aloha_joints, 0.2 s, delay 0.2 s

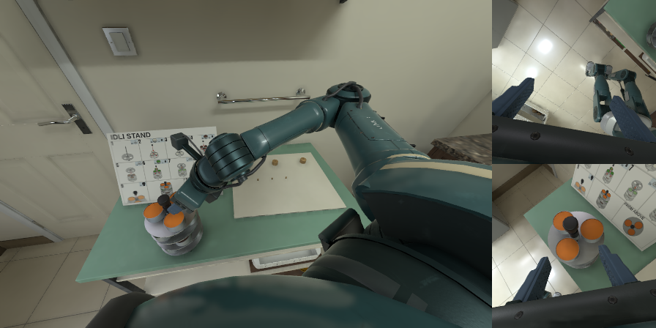R joints 93 46 -93 140 -126 69 66, 388 -63 273, 53 37 -77, 58 -82 1, 70. L joints 22 135 0 107 138 -100 12, 277 401 502, 0 0 -100, 0 -100 0, 110. Torso joints 419. Base. Head -34 41. Camera 99 -47 595, 62 -42 -66, -56 -83 0
[0.380, 2.351, 0.004, 1.863, 2.409, -1.741, 0.211, 1.00, 1.624, 0.809, -1.631, 2.448, -2.195, 1.201, 1.155, 0.63, 0.419, 0.000, 0.000, 0.000, -0.600, 0.721]

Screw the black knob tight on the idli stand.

done
